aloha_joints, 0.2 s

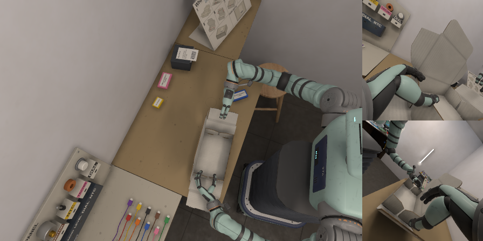R joints 34 41 -1 103 129 -106 -13, 462 -194 965, 4 34 -94, 13 93 34, 50, tips 13 9 105, 18 71 105, 3 72 105. L joints 13 22 -10 99 110 -45 18, 482 95 885, -1 -99 -14, -99 2 -13, 49, tips 21 -11 105, 19 -71 105, 9 -74 105. Torso joints 231. Base. Camera 480 263 1977, 16 -34 -93, -97 -25 -8
[0.221, 0.387, -0.175, 1.732, 1.920, -0.783, 0.306, 0.61, 0.021, -0.011, 0.105, 0.019, -0.071, 0.105, 0.009, -0.074, 0.105, 0.593, 0.718, -0.016, 1.800, 2.244, -1.843, -0.229, 0.62, 0.013, 0.009, 0.105, 0.018, 0.071, 0.105, 0.003, 0.072, 0.105, 0.231, 0.000, 0.000, 0.000]

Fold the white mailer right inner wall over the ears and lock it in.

[0.221, 0.386, -0.179, 1.713, 1.923, -0.787, 0.311, 0.67, 0.013, -0.007, 0.105, 0.018, -0.072, 0.105, 0.003, -0.073, 0.105, 0.556, 0.787, 0.026, 1.727, 2.337, -1.905, -0.300, 0.64, 0.013, 0.007, 0.105, 0.018, 0.072, 0.106, 0.003, 0.072, 0.105, 0.231, 0.000, 0.000, 0.000]
